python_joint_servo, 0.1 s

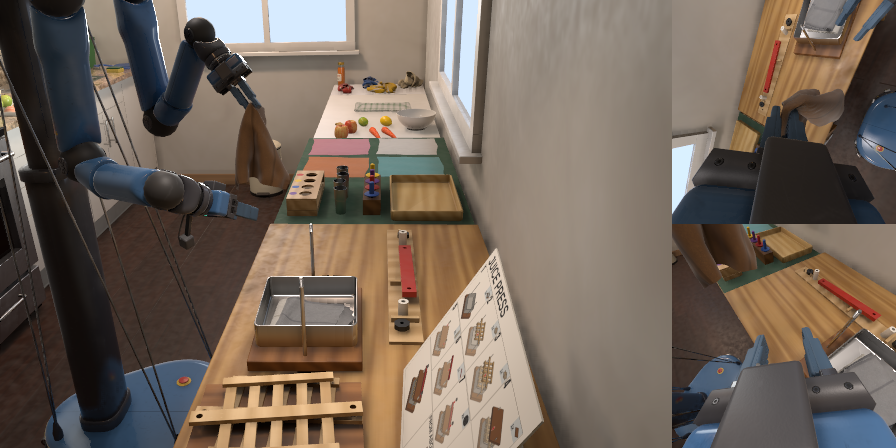R joints 40 -11 108 60 -97 -96, 413 -247 213, 51 70 -50, 85 -51 15, 50. L joints -37 2 144 -4 -103 -56, 415 -20 401, 58 -35 -74, -81 -11 -58, 12. Torso joints 842. Base. Camera 662 -1465 709, -3 92 -40, 100 2 -3
right.servo_j([0.705, -0.190, 1.886, 1.051, -1.696, -1.675])
right.gripper.move(0.050)
left.servo_j([-0.650, 0.035, 2.505, -0.073, -1.805, -0.975])
left.gripper.move(0.012)
torso.move(0.842)
base.move(0.000, 0.000, 0.000)

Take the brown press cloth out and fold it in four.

right.servo_j([0.700, -0.161, 1.780, 1.159, -1.716, -1.758])
left.servo_j([-0.630, 0.082, 2.483, -0.078, -1.817, -0.997])
left.gripper.move(0.006)
